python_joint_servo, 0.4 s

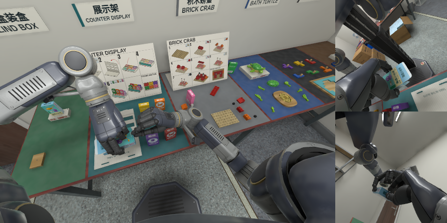R joints 57 25 -86 98 137 -69 -90, 309 58 238, -22 95 -22, -6 22 97, 0, tips 15 36 125, 16 56 125, 6 44 75, -10 40 66, -22 39 60. L joints 41 90 -78 104 133 -104 -96, 294 121 233, 0 -9 -100, 97 23 -2, 51, tips 15 -13 124, 23 -80 126, 6 -80 126, -10 -43 56, -22 -42 51. Torso joints 542. Base. Camera 105 -11 614, 59 -10 -81, -16 -99 0
right.servo_j([0.994, 0.434, -1.497, 1.714, 2.399, -1.197, -1.567])
right.gripper.move(0.000)
right.move_thumb(0.015, 0.036, 0.125)
right.move_index(0.016, 0.056, 0.125)
right.move_middle(0.006, 0.044, 0.075)
right.move_ring(-0.010, 0.040, 0.066)
right.move_little(-0.022, 0.039, 0.060)
left.servo_j([0.718, 1.574, -1.359, 1.819, 2.317, -1.807, -1.674])
left.gripper.move(0.051)
left.move_thumb(0.015, -0.013, 0.124)
left.move_index(0.023, -0.080, 0.126)
left.move_middle(0.006, -0.080, 0.126)
left.move_ring(-0.010, -0.043, 0.056)
left.move_little(-0.022, -0.042, 0.051)
torso.move(0.542)
base.move(0.000, 0.000, 0.000)

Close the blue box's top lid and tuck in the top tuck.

right.servo_j([0.967, 0.460, -1.486, 1.748, 2.377, -1.150, -1.531])
right.move_thumb(0.015, 0.038, 0.124)
right.move_index(0.016, 0.056, 0.126)
right.move_middle(0.006, 0.044, 0.074)
right.move_ring(-0.010, 0.041, 0.066)
left.servo_j([0.717, 1.574, -1.359, 1.819, 2.317, -1.805, -1.674])
left.gripper.move(0.036)
left.move_thumb(0.015, -0.028, 0.122)
left.move_index(0.023, -0.072, 0.125)
left.move_middle(0.006, -0.073, 0.124)
left.move_little(-0.021, -0.042, 0.051)
